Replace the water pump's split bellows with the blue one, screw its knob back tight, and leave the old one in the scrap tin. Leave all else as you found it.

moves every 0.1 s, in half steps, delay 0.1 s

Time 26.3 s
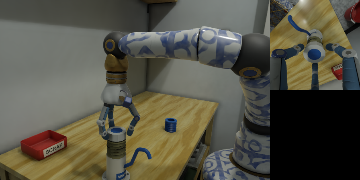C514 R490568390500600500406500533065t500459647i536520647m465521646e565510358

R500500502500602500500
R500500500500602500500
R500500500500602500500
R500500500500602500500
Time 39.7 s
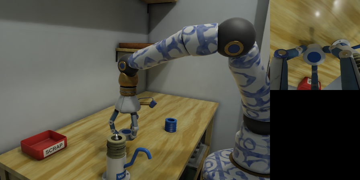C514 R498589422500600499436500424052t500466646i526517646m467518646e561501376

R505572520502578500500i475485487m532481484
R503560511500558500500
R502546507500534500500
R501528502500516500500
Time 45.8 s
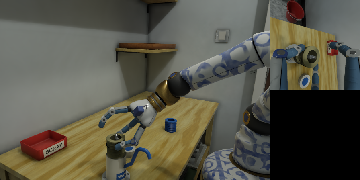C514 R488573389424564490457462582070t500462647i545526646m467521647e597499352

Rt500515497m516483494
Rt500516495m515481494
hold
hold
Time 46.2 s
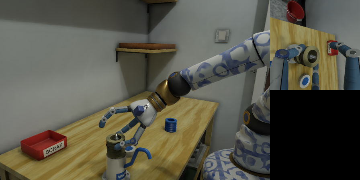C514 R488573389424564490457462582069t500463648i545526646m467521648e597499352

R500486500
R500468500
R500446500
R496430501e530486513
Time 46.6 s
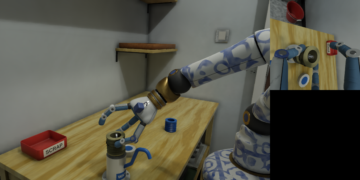C514 R488568389424564490457462582069t500463648i545526646m467521648e600496355

R484426506e515492508
R468436515500502502500
R441460531500506502500
R418486542500508500500e422504518
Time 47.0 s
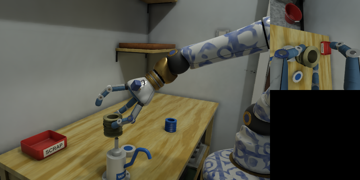C514 R483554392424564491459462583069t500463648i545526646m467521648e598495358

R406504547500508500500e401516517
R404514549500508502500e399526517
R403518551501510502500
R404522549501510502500
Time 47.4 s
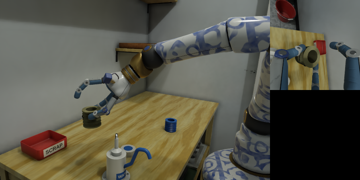C514 R463555403424564496464462585069t500463648i545526646m467521648e576500361

R404526549500508502500
R403530551500508502500
R406534549500508502500
R406534549500508502500
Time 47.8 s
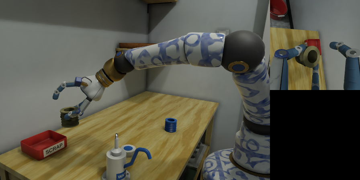C514 R442560414424565501469462587069t500463648i545526646m467521648e555512368

R406538549500508502500
R408546548500508502500
R416554541500508502500
R427558536501508504500
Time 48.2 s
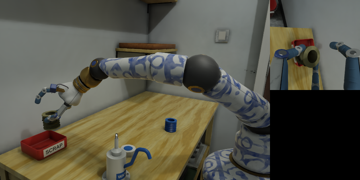C514 R422569424424565506475462589069t500463648i545526646m467521648e539528380

R451554525501506504500
R474542514500504502500
R491520504
hold
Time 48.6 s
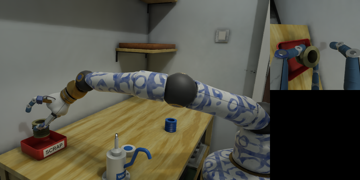C514 R413580429424565510479462590069t500463648i545526646m467521648e533537386

R500500500
hold
R500502500
R502510499
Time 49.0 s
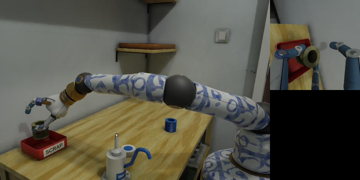C514 R413580429424564509479462590069t500463648i545526646m467521648e533537386

R502522499
R503536497
R503546497
R502546499
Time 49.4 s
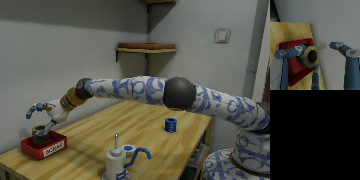C514 R413587428424564509479462590069t500463648i545526646m467521648e533539384

R502536499
R502526500
R502518500
hold
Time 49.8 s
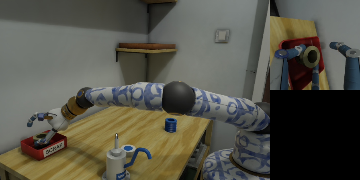C514 R414594428424564509479462590069t500463648i545526646m467521648e533541384

R500502500
Rt500501498m503494497
Rt500502498m504491496
Rt500502498m504494497
Rt500502500m501497500
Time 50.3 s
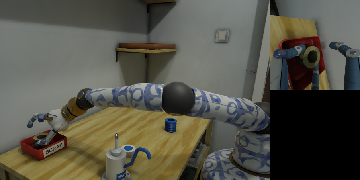C514 R413594428424564509479462590070t500462646i545526646m467521646e533541384

Rt500501501m500500502
Rt500500501i501501500m499501502
Rt500499501i502501500
Rt500498500i503502500m498500500
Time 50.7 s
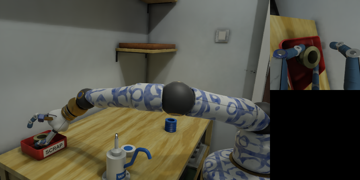C514 R414594428424564509479462590072t500462647i545526646m465523648e533541384

R500496500t500493500i506503500m494502499
R504486499t500485499i510505500m488505498
R511476498t500488499i507504500m490504499
R530462503499508498500i503502500m494502499
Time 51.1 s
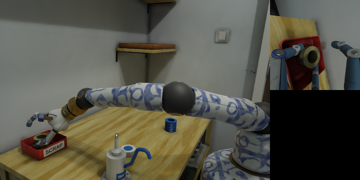C514 R414592428424564509479462590089t500452647i552530646m458526647e533539383

R551452510496516493500i499500500m498499500
R576456517494524490500i497498500m500499500
R595466525493532488500t500501500i496498500
R603474527493536488500i495497500
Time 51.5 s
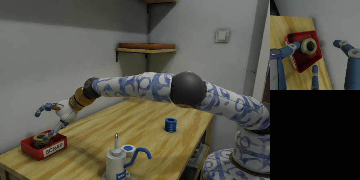C514 R425584430428567515487465593095t500447646i553530646m455526647e538532376

R606480530493538488500i496498500
R606484530493538488500i496498500
R605486532495538488500i496498500
R605488532497538489500
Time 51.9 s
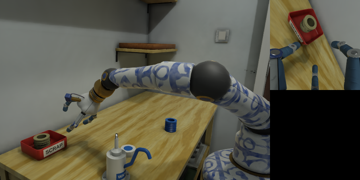C514 R450579437441574530513471595090t500448646i548528646m455526647e550523363

R605488532498540491500e529508456
R605490532498540493500e527514457
R604492531499540494500
R605492534499540494500
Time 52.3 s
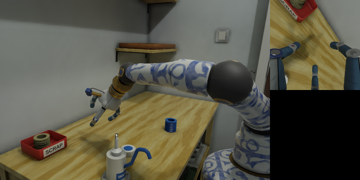C514 R473577445455578543538472588088t500448646i545526646m455526647e556524354

R605492534501540494500
R605494534503540495500
R605496534503540495500e507532473
R605498536505540495500e503532478
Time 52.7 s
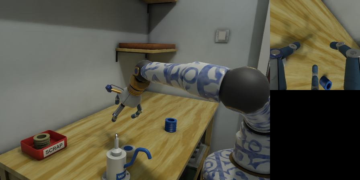C514 R497576452472579555560470574088t500448646i545526646m455526647e560528348

R603498535507538498500e508516483
R604498538507538498500e507508487
R606502538509540498500e506502493
R602504539511540498500e501508494
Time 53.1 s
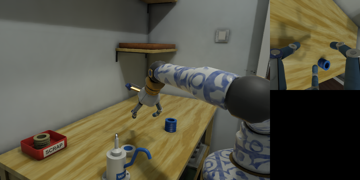C514 R520576460489576564578467553088t500448646i545526646m455526647e562529346

R601506541512538501500e496508501
R596514546512536501500e484512506
R587522548513534499500e478506515
R560524539511526498500e477506519
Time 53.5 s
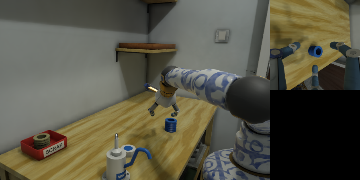C514 R542578469507571570589465527088t500448646i545526646m455526647e560530347

R535520527506516499500e478510515
R515512514e486510509
hold
hold
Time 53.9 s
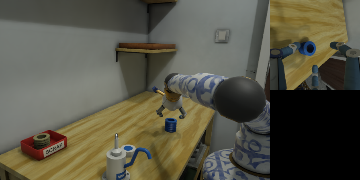C514 R548582474514568572592464517088t500448646i545526646m455526647e557531349

R500500500
R501502502
R502508507
R504518515
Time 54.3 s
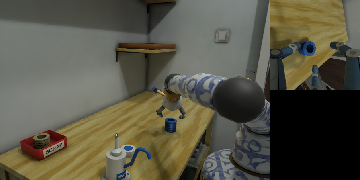C514 R549582475514568572592463517088t500448646i545526646m455526647e557531350

R508530525
R509538529
R509540529
R506534524
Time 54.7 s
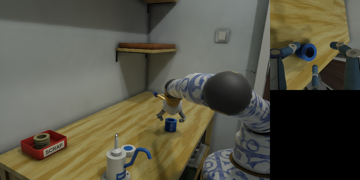C514 R550590481514568572591463517088t500448646i545526646m455526647e552528357

R504526515
R502516509
R501508504
hold
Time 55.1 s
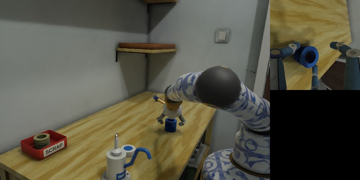C514 R551595483514568572592463517088t500448646i545526646m455526647e550527360

hold
hold
Rt500516500m514492500
hold
hold
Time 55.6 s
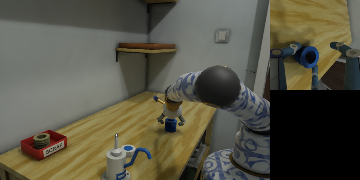C514 R551595483514568572592464517079t500455647i545526646m460523647e550527360

Rm506496499
Rt500507499m508493498
Rt500510499m511490497
Rt500512498m514487496
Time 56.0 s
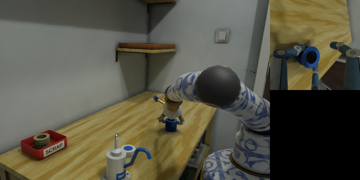C514 R551595483514568572592464517071t500462647i545526646m466522647e550527361

Rt500514498m515484496
Rt500515497m514482495
Rt500516496m513479494
hold
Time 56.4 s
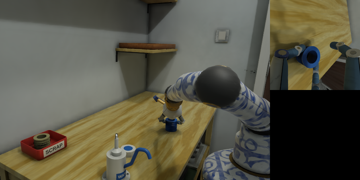C514 R551595483514568572592464517069t500463648i545526646m468522647e550527360

hold
Re497510497
Re492524492
Re488534489
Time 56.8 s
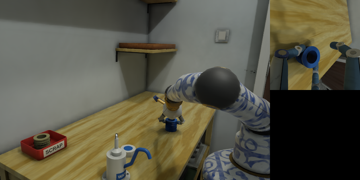C514 R551595483514568572592464517069t500463648i545526646m467521647e549529360

R500490500
R498480500500498500500
R491462486500490500500
R479444466500480500500
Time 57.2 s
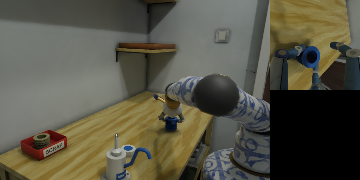C514 R550590482511568572591464520069t500463648i545526646m467521647e551530357

R470438447500468500500
R459444432500460500500
R451450422500456500500
R448452417500456500500
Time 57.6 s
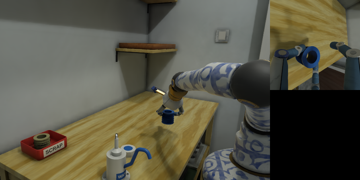C514 R541577468490568572582464545069t500463648i545526646m467521647e571520345

R448456417500456500500
R444458416500456500500
R444460416500456500500
R444460416500454500500
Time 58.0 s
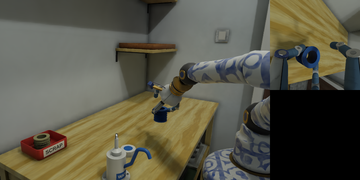C514 R528568449467568566563464569069t500463648i545526646m467521647e592514339

R444462416500454500500
R444464416500454500500
R444464416500456500500e555472518
R445464414498456500500e537488509
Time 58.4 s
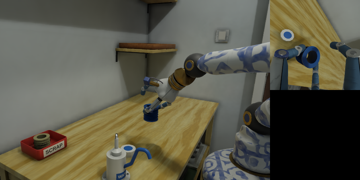C514 R515559430447568551535463586069t500463648i545526646m467521647e607508342

R442468416498456500500e516500502
R440470415500454502500e506498501
R442472416500454502500e504488509
R441474414498454500500e504470526
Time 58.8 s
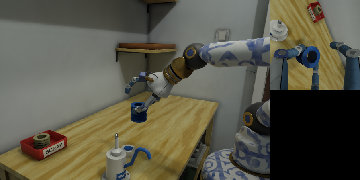C514 R503553411434568531505463593069t500463648i545526646m467521647e610507342

R441482414498454500500e500458541
R442494418500456502500e496452549
R453504433500462502500e491458545
R469512458498474500500e491462545
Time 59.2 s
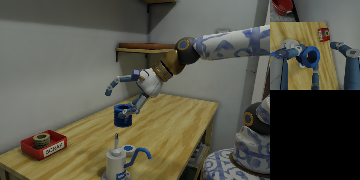C514 R490551393427568509476463590069t500463648i545526646m467521647e609499350

R485512478498486500500e497470538
R496506493e501484521
R500502498500498502500e501494506
hold
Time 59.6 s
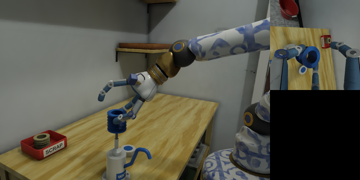C514 R488552390427568504470463588069t500463648i545526646m467521647e608495355

hold
R500502500
R500510500
R500522500
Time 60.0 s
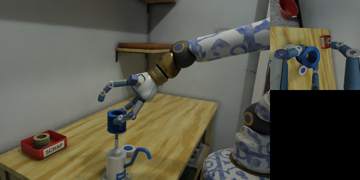C514 R488554389427568503470463588069t500463648i545526646m467521647e608495355

R500540500
R500556500
R500558500e482488522
R502554500e480490522
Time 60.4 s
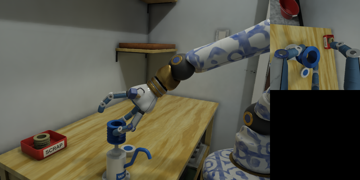C514 R488564389427568503470463588069t500463648i545526646m467521647e605492360

R502546500500500498500e481490520
R501534502e483494512
R502524500
R502516500
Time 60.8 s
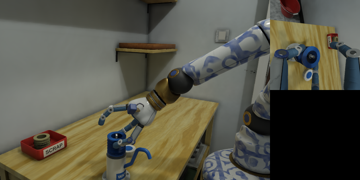C514 R488572389427568504470463588069t500463648i545526646m467521647e602491362

hold
R500502500t500502499m503496499
Rt500502498m505493498
R500502500t500503497m507489496
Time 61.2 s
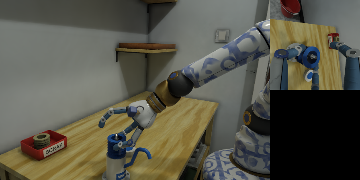C514 R488573389427568503470464588071t500462647i545526646m466522647e601491362

Rt500505497m509486495
Rt500505498m507488497
Rt500502500m501497500
Rt500501501i501500500m498501501
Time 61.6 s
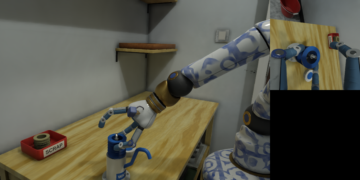C514 R488573390427568504470464588070t500461646i545526646m468521646e601491362

R500500498t500499501i501501500m498502501
Rt500499501i502501500m497501501
Rt500498500i503502500m497501500
R500498500t500493500i506503500m493503500
